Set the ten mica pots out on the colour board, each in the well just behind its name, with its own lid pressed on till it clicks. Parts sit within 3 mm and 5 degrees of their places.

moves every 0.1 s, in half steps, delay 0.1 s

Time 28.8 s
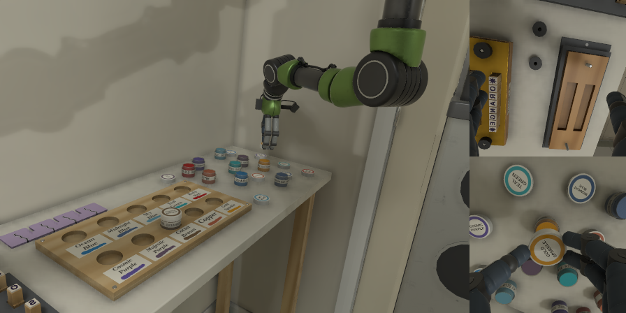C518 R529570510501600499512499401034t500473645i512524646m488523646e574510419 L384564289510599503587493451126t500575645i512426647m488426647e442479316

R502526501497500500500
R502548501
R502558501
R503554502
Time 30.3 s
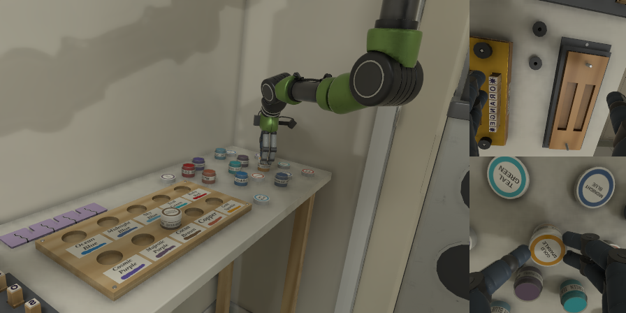C518 R529583511500600498512498401033t500474644i512524646m488523646e573510421 L384564289510599503587493451126t500575645i512426647m488426647e442479316

R504524498i500465484m500467485
R504526498
R504526498t500538479i500466485
hold
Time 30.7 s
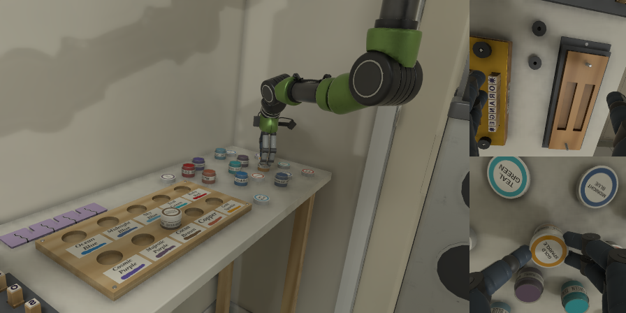C518 R529584511500600499512498401031t500475643i512524646m488523646e572510421 L385564289510599503587493451126t500575645i512426647m488426647e442479316

hold
hold
R504510495t500533484i500469488m500471488
R504496495t500528488i500473490m500474491
R503476492t500526490i500475492m500477492
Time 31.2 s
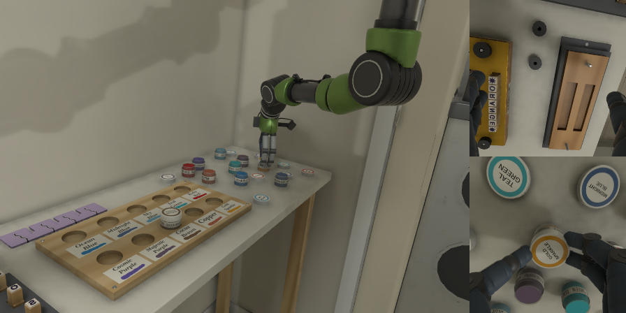C518 R529584511500600498512498401031t500476643i512525646m488524646e572510422 L385564289510599503587493451126t500575645i512426647m488426647e442479316

R498456486t500524492i500477493m500479493
R485436461t500523492i500479493m500480493
R469430431t500519494i500482494m500483495
R456446403
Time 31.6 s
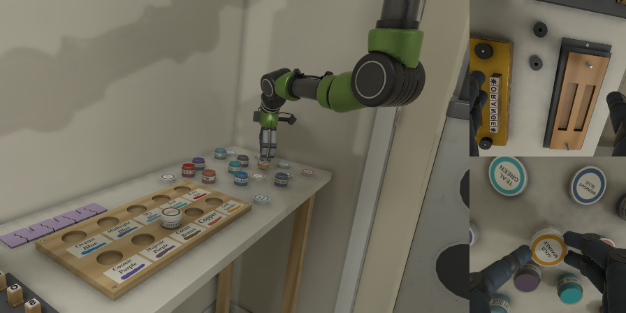C518 R528578509501600498512498401033t500475644i512525647m488524646e574510419 L384564289510599503587493451126t500575645i512426647m488426647e442479316

R449464393m500484495
R445484387
R444494386
R442498385
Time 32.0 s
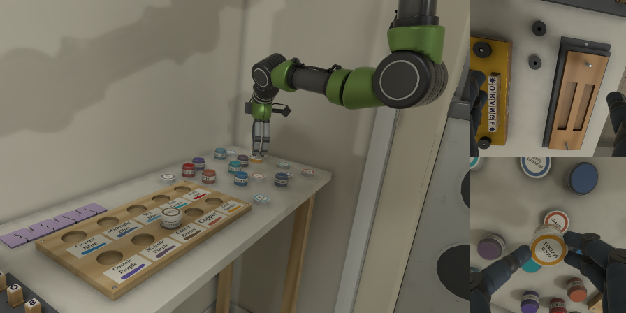C518 R520571491501600498512498401033t500474644i512525647m488524646e582508413 L385564289510599503587493451126t500575645i512426647m488426647e442479316

R443500383
R443500383
R442500382
R442500382
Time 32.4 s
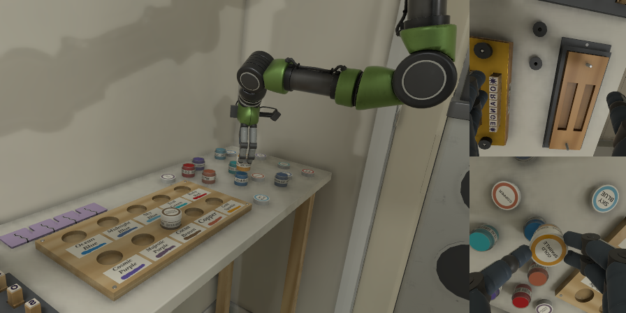C518 R511570474501600499512498401033t500474644i512525647m488524646e589508416 L384564289510599503587493451126t500575645i512426647m488426647e442479316

R442502382499498502500
R443508383
R445514387
R459526416
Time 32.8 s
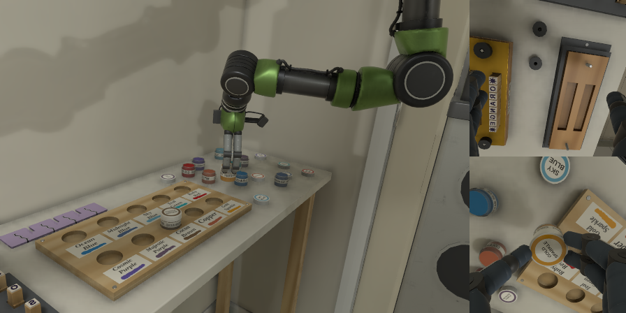C518 R500571451500600499513499401033t500474644i512525647m488524646e588508424 L384564289510599503587493451126t500575645i512426647m488426647e442479316

R475534448
R488530476
hold
hold
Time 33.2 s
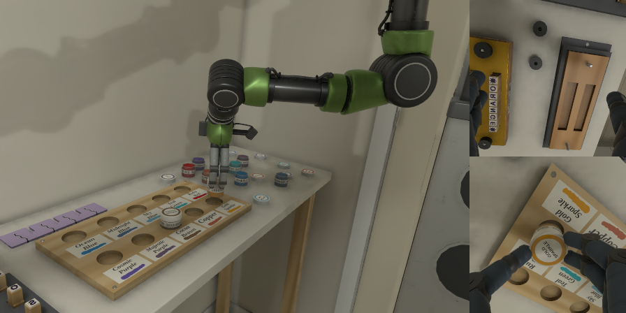C518 R494576439500600499513499401033t500474644i512525647m488524646e582509426 L384564289510599503587493451126t500575645i512426647m488426647e442479316

hold
hold
R503508500
R504518498
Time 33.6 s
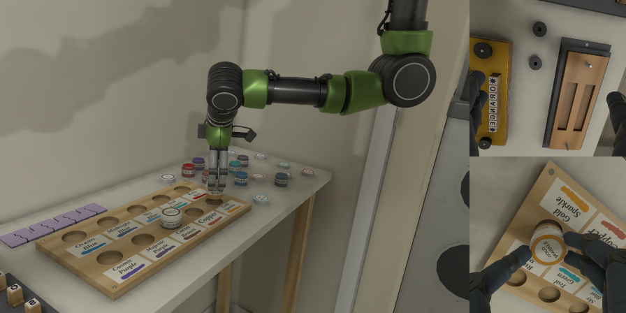C518 R494576439500600498513498401033t500474644i512525647m488524646e582509426 L384564289510599503587493451126t500575645i512426647m488426647e442479316

R506528499
R504530501
R503522500
R503512500
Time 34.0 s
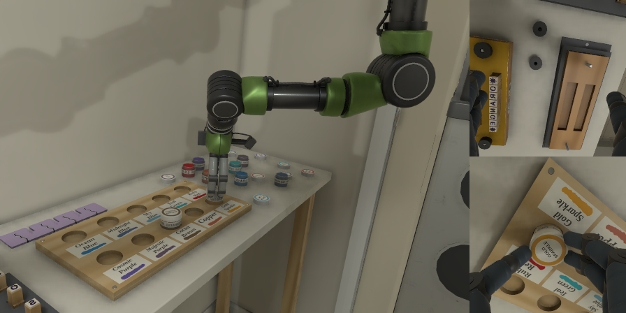C518 R494581439500600498513498401033t500474644i512525647m488524646e582509426 L384564289510599503587493451126t500575645i512426647m488426647e442479316

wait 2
R503500500t500515496i500487497m500488497
Rt500505499i500495499m500496499
R503498500t500499500i500501500m500501500
R503494500t500498500i500502500m500502500
R503474502t500497500i500503500m500503500
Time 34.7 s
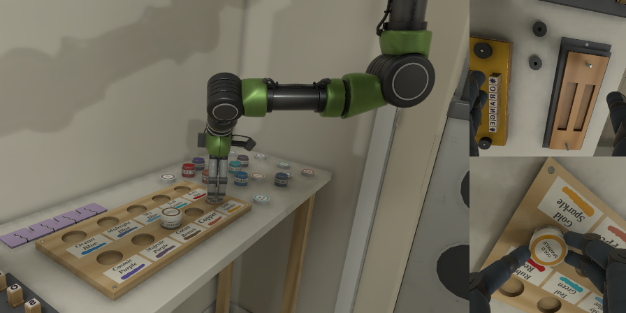C518 R494581439500600498513498401034t500474644i512525647m488524646e581509426 L384564289510599503587493451126t500575645i512426647m488426647e442479316

R508452509t500497500i500503500m500503500
R525446539i500503500m500503500
R544454571i500504500m500504500
R560472596t500499501
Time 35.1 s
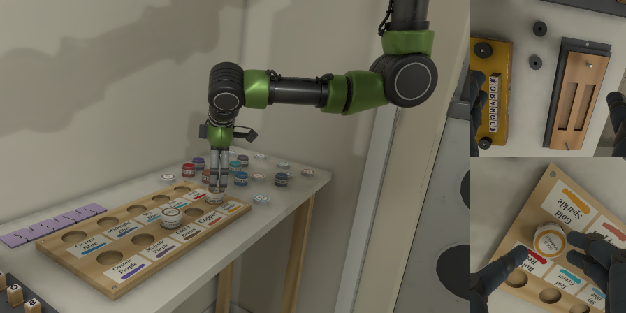C518 R495575440500600498513498401042t500470644i512529647m488528647e583509426 L384564289510599503587493451126t500575645i512426647m488426647e442479316

R567486607t500499501
R569496611t500499501
R568500612t500499501m500501500
R568500612
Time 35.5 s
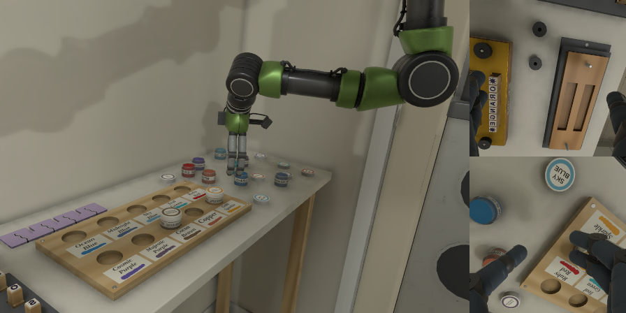C518 R505572458500600497513497401046t500468645i512532647m488531647e591508420 L385564289510599503587493451126t500575645i512426647m488426647e442479316

R569500611
R569502611
R566504608
R553512589503502500500
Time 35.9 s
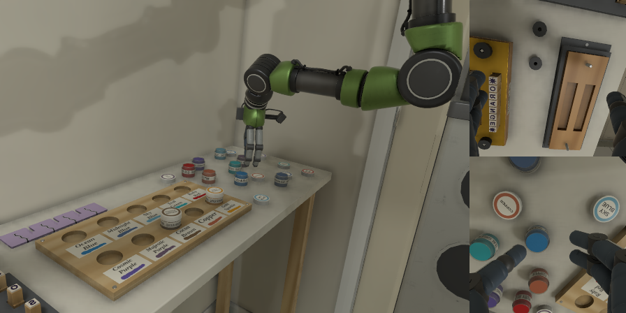C518 R516572477500600497513497401047t500468646i512532647m488531647e590507412 L384564289510599503587493451126t500575645i512426647m488426647e442479316

R540520563
R522518534
hold
hold
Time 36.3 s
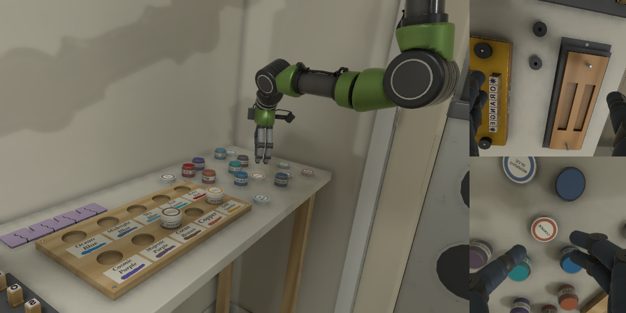C518 R523574489500600498512498401047t500468646i512532647m488531647e584508410 L384564289510599503587493451126t500575645i512426647m488426647e442479316

hold
hold
R503532500
R501562498
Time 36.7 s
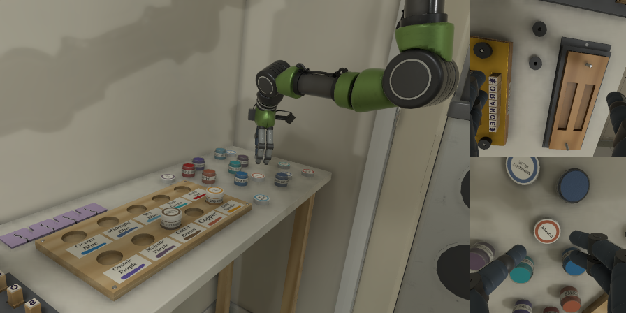C518 R524575490500600498512498401047t500468646i512532647m488531647e584508410 L384564289510599503587493451126t500575645i512426647m488426647e442479316

R501578498
R502570501
R502550501
R502530501
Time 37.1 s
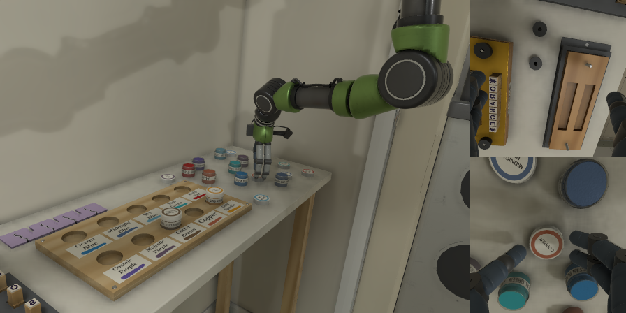C518 R523586490500600498512498401047t500468646i512532647m488531647e583508412 L384564289510599503587493451126t500575645i512426647m488426647e442479316

R503514500
hold
Rt500499500
hold
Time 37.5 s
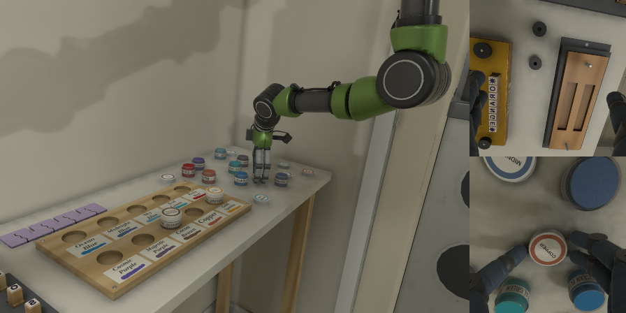C518 R523589490500600499512499401047t500468646i512532647m488531647e582508413 L385564289510599503587493451126t500575645i512426647m488426647e442479316

hold
R503506500t500505500i500494500m500495500
hold
Rm500495500
R504504498t500505500i500494500m500495500
Rt500505500i500494500m500495500
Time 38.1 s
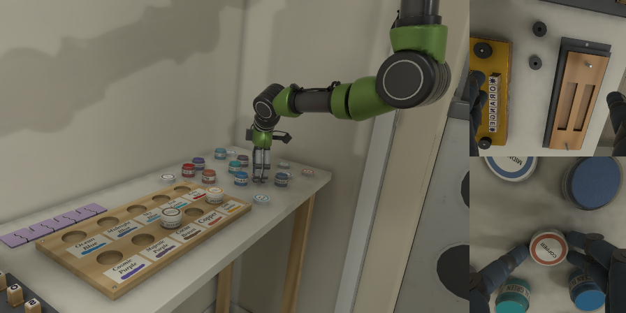C518 R523589490500600499512499401040t500470646i512528647m488527647e582508413 L384564289510599503587493451126t500575645i512426647m488426647e442479316

R505500496t500505500i500494500m500495500
R505494496t500502499i500498499m500499499
R504482498t500507498i500496498m500497499
R497454498t500511497i500493497m500493498
